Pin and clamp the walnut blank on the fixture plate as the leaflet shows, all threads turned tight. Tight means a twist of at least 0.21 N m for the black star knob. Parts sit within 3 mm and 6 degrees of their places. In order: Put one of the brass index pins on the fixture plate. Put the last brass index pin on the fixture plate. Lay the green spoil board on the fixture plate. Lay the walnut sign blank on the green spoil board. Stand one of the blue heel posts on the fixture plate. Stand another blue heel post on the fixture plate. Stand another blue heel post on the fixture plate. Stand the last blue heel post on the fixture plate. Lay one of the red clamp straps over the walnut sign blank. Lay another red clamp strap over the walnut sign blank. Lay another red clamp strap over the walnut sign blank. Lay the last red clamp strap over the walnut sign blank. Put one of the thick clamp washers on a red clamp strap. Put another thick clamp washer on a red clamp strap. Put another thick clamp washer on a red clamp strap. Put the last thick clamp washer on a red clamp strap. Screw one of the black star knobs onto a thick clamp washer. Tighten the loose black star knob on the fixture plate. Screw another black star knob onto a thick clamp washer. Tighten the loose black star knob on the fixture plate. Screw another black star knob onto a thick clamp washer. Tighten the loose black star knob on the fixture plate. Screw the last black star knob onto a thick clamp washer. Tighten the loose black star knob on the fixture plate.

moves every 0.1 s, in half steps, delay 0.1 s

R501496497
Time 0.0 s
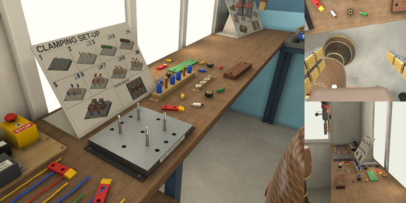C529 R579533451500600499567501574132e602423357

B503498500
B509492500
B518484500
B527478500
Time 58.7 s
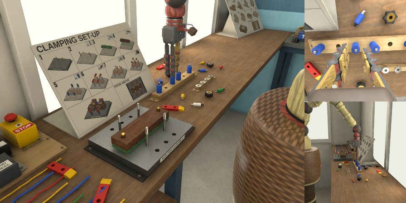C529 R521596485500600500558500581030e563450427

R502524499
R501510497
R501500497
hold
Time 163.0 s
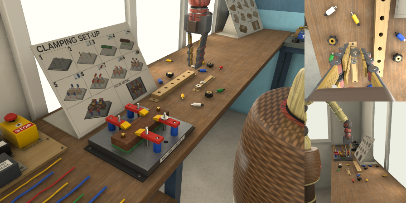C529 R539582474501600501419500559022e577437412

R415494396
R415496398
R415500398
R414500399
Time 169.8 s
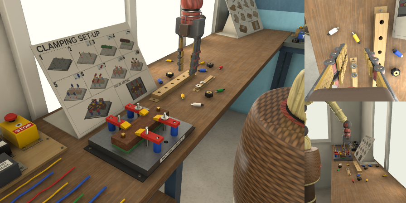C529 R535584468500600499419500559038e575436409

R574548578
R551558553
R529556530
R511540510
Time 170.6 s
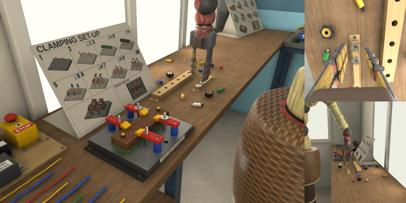C529 R549599484500600500419500559038e576446426

hold
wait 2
R499496498
R498496496
hold
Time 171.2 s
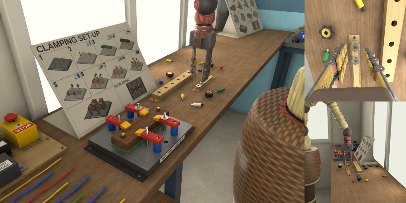C529 R548599484500600500419500559038e576446426

R501498497
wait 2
R501504497
R501512497
R501526497
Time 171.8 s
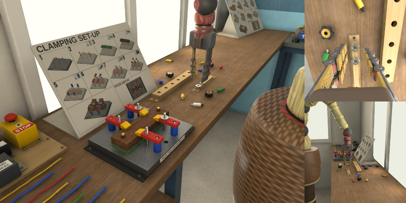C529 R548600484500600500419500559038e576446426

R502534499
R503530497
R501516497501500502500
hold
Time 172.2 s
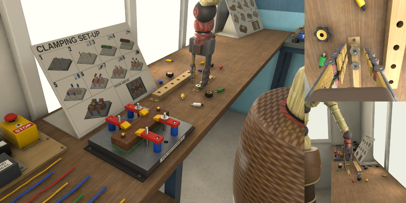C529 R548606484500600500419501559038e574450430

R501498497
hold
R501498497500500500475
hold
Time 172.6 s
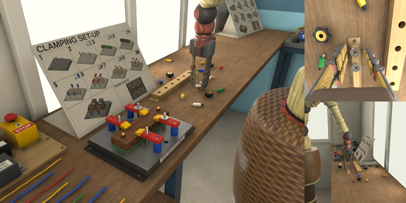C529 R549607484500600500419500559038e574451430

hold
hold
hold
hold
hold
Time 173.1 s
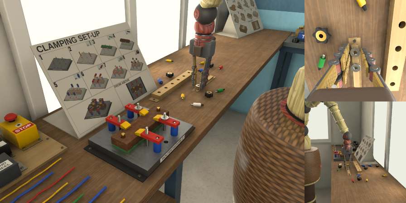C529 R549607483500600500419500559023e574451430

hold
hold
hold
hold
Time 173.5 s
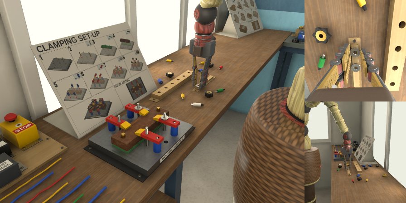C529 R549607483500600500419500559022e574451430

hold
R499490498
R499480498
R497458495
R492438484
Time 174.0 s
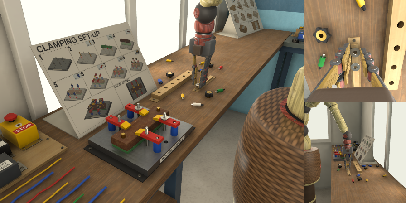C529 R548606484500600500419500559022e575450430

R472420464
R453414442
R433426423
R423444410
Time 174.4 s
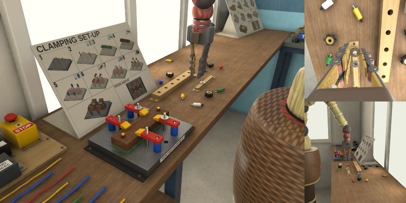C529 R541589475500600501419499559022e576438413

R417462402
R414474401
R415484398
R415490398
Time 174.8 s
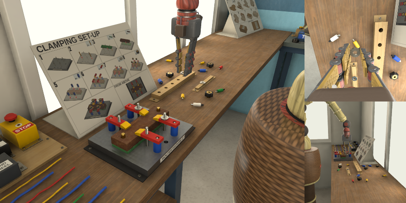C529 R526582457501600501419500559022e573435404

R415494396
R414496399
R414498399
R415500398
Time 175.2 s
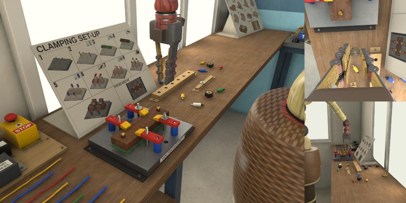C529 R508581436501600501419500559022e567434395

R415500398
R414498399
R417500402
R422504408
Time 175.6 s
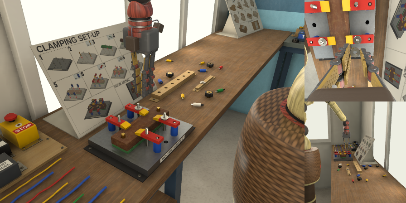C529 R490581414501600501419500559022e559436388

R440514427
R459522449
R478520472
R493512490
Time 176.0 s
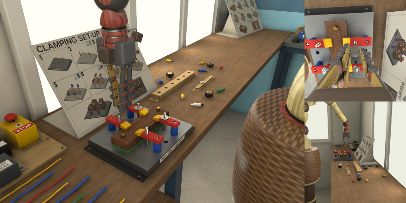C529 R477585397501600501419500559022e549440382

R502504499
hold
hold
R502498499
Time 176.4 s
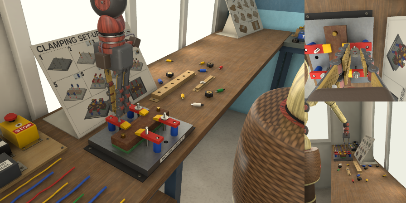C529 R476586397500600500419500559022e548440382

hold
hold
R504496500
R505496502
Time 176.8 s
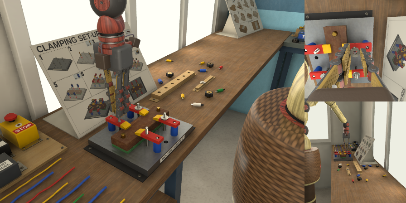C529 R476586397500600500419500559022e548440382

R505496502
hold
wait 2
R502502499
R502506499
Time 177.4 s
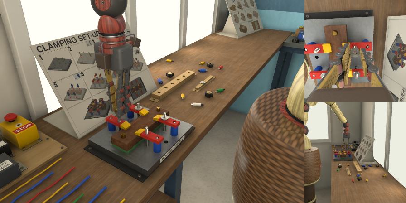C529 R476586397500600500419500559022e548441383

R502508499
R502508499
R504508498
R504508498
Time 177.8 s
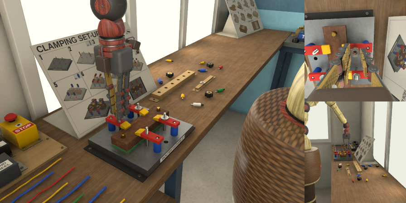C529 R476588397500600500419500559022e547441383

R502508499
R503496501
R502496499
hold
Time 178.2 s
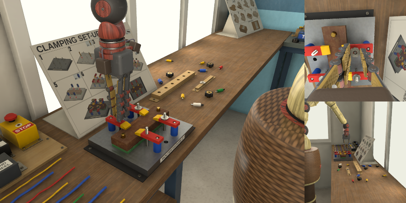C529 R476589397500600500419500559022e546442383

hold
hold
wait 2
R504494498498500501500
hold
